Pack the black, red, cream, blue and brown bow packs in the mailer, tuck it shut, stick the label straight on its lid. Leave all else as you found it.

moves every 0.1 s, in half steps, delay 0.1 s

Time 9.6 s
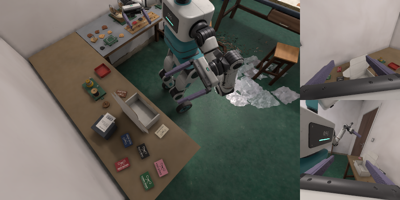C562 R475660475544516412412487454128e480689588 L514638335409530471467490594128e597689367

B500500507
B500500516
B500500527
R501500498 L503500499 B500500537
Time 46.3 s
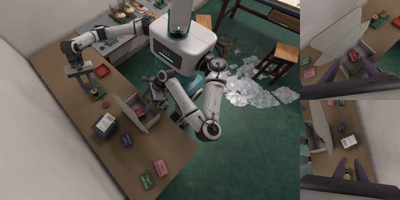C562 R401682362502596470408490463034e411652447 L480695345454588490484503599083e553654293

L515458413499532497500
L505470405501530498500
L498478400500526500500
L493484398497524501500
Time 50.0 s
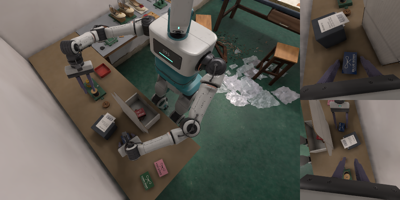C562 R401682362502596471408490463034e412652447 L446745307467584543580500560083e537679305

L501500498500500500467
hold
hold
hold
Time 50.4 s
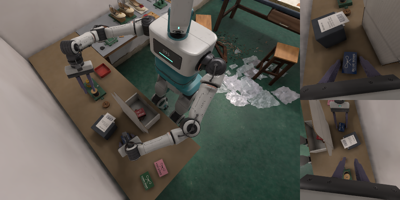C562 R401682362502596471408490463034e412652447 L446745306467584543580500560067e537679305

hold
hold
hold
hold
L497468501500498500500
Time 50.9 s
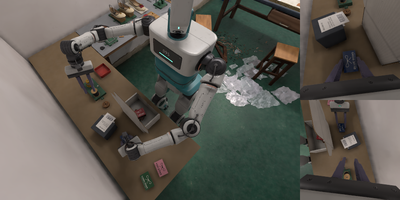C562 R401682362502596471408490463034e412652447 L446745306467584543580500560053e537679305

L494434500500496500500
L490408498500492500500
L485398500500490500500
L481394499500486500500
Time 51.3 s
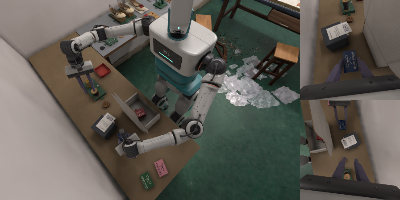C562 R401682362502596471408490463034e412652447 L444730306465584542577500564053e539674302

L478394500502484501500
L479394498502484501500
L477394498500482500500
L480394503500480500500
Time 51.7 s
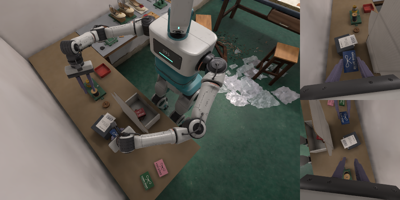C562 R401682362502596471408490463034e411652447 L439703306460584536567500574053e538662299

L484394507500478500500
L499394514501476498500
L513398522503474499500
L531408531502470501500
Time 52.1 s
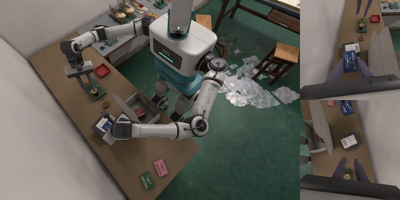C562 R401682362502596471408491463034e411652447 L438683308455584530554500584053e538653298

L546420542502468501500
L560434549504468500500
L571448554504470500500
L577462556504470500500
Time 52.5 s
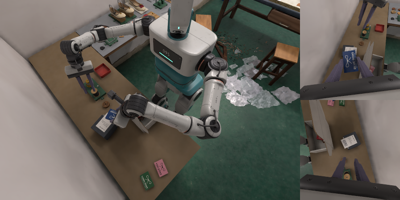C562 R401682362502596471408491463034e412652447 L451665319448584517530499595053e550646293

L582474560504470500500
L583490563505470498500e546478492
L578504563503468497500
L566530562503466497500
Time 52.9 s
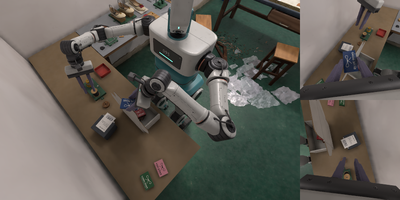C562 R401682362502596470408491463034e411652447 L469661333445583506506497600053e560641291

L550556558503466499500
L529580548501468498500
L509596538501472496500
L491602529501478498500
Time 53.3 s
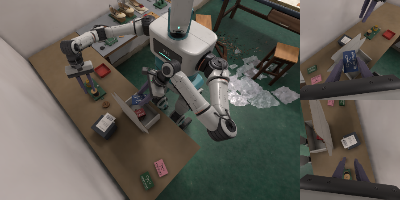C562 R401682362502596471408490463034e412652447 L476678344446583492481497598053e556643292

L481602521499480497500
L477602515499482497500
L475602514498484499500e455548517
L478600513498484499500
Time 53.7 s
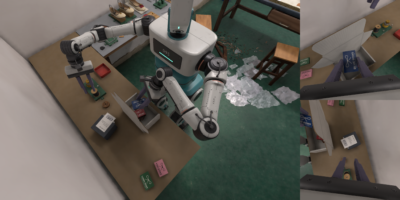C562 R401682362502596471408490463034e411652447 L471698347448584484469498595053e547651294

L482592512498486499500
L488574508498490499500
L492552503
L495530502500498500500
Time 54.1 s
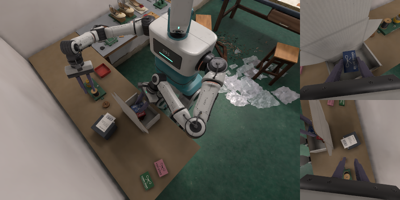C562 R401682362502596471408490463034e412652447 L468716349450584478460500592053e539662298

L497514501
L500504500
hold
hold
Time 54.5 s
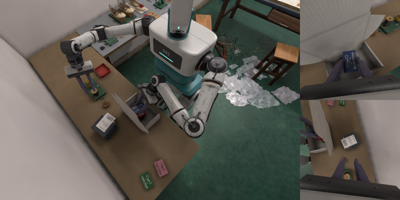C562 R401682362502596471408490463034e412652447 L467719349450584478459500591053e539665299

hold
L498524499
L494546498
L494554498
L494552498e502520505
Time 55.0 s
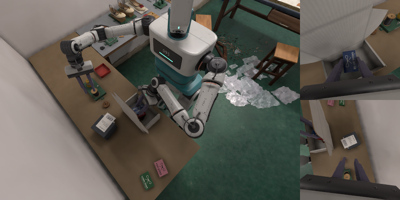C562 R401682362502596471408490463034e412652447 L467724349450584478459500591053e540668300

L496542499
L498528499500500500515
L500514500
hold
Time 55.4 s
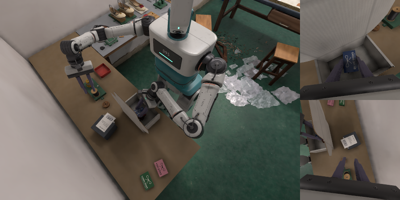C562 R401682362502596471408490463034e412652447 L466734349451584478459500591053e540672301

hold
L502496501
L503472503
L506444507
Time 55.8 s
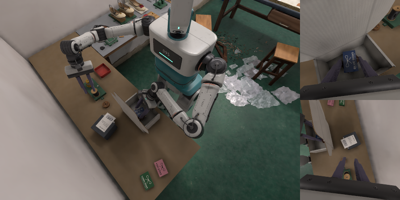C562 R401682362502596471408490463034e412652447 L466733349451584478459500591068e540671300

L511422511
L515416512
L513430511e483460500
L509452510
